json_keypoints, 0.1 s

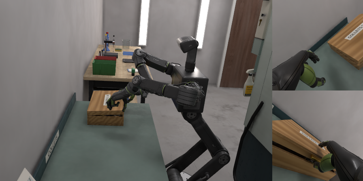R 436 -86 101, 46 -18 -87, 85 -18 49, 66, tips 16 34 124, 22 114 121, 10 117 123, -10 42 58, -21 41 53. L 487 237 190, 7 -8 -99, -98 18 -8, 60, tips 15 -9 124, 23 -84 125, 6 -84 125, -10 -40 66, -22 -40 59. Base. Camera 496 1540 792, -8 -93 -35, -100 6 7
{"right": {"points": [381.0, -65.0, 205.9, 399.0, -78.5, 80.4, 472.7, -94.3, 122.4], "thumb": [15.8, 34.3, 123.7], "index": [22.2, 114.1, 120.5], "middle": [9.6, 117.0, 123.0], "ring": [-9.5, 42.4, 58.5], "little": [-20.9, 40.9, 53.2]}, "left": {"points": [478.7, 247.0, 309.1, 447.6, 244.3, 186.5, 526.1, 229.9, 193.0], "thumb": [15.4, -9.3, 124.5], "index": [23.4, -84.2, 125.2], "middle": [6.3, -84.4, 125.3], "ring": [-9.6, -40.4, 66.2], "little": [-21.7, -39.5, 59.0]}, "base": [0.0, 0.0, 0.000]}

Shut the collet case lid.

{"right": {"points": [381.1, -63.9, 199.9, 400.4, -78.1, 75.2, 471.6, -93.5, 115.8], "thumb": [16.7, 37.0, 123.2], "index": [22.1, 114.1, 120.5], "middle": [9.9, 117.0, 123.0], "ring": [-9.6, 42.5, 58.1], "little": [-20.6, 41.2, 52.7]}, "left": {"points": [479.1, 247.0, 308.9, 448.0, 244.3, 186.3, 526.4, 229.9, 192.8], "thumb": [15.5, -9.3, 124.5], "index": [23.4, -84.4, 125.2], "middle": [6.3, -84.8, 125.2], "ring": [-9.6, -40.5, 66.2], "little": [-21.4, -39.6, 58.5]}, "base": [0.0, 0.1, 0.000]}
